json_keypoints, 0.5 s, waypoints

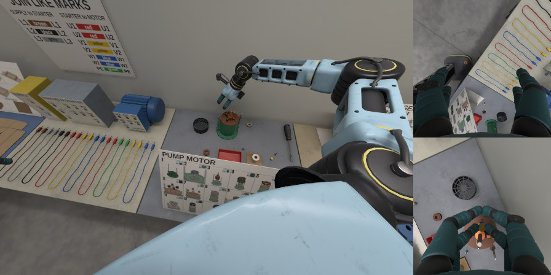R 549 -330 187, 29 18 -94, 53 -85 0, 0, tips 18 -6 131, 19 7 130, -19 12 131, -19 -13 131. L 399 383 354, 0 0 -100, 100 0 0, 112, tips 19 66 131, 19 -66 131, -19 -66 131, -19 66 131. Base. Head -26 57. Camera 116 -30 686, 48 -23 -84, -43 -90 0
{"right": {"points": [514.6, -351.5, 299.7, 544.0, -321.3, 186.9, 554.5, -338.3, 186.9], "thumb": [18.3, -5.9, 130.7], "index": [18.6, 7.5, 130.3], "middle": [-18.6, 11.8, 131.0], "ring": [-18.6, -12.7, 130.9]}, "left": {"points": [399.2, 382.6, 473.8, 464.7, 382.8, 353.6, 333.0, 382.7, 354.0], "thumb": [18.6, 66.1, 131.0], "index": [18.6, -66.1, 131.0], "middle": [-18.6, -66.1, 131.0], "ring": [-18.6, 66.1, 131.0]}, "base": [0.0, 0.0, 0.000], "head": [-0.450, 1.000]}

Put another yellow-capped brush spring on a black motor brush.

{"right": {"points": [514.0, -346.7, 262.2, 545.2, -319.7, 149.1, 555.7, -336.9, 149.7], "thumb": [18.3, -4.1, 130.0], "index": [18.6, 4.7, 129.0], "middle": [-18.6, 6.2, 128.8], "ring": [-18.6, -7.0, 128.7]}, "left": {"points": [398.9, 382.9, 473.8, 464.4, 383.0, 353.7, 332.7, 382.9, 354.0]}, "base": [-0.1, 0.0, 0.000], "head": [-0.447, 1.000]}
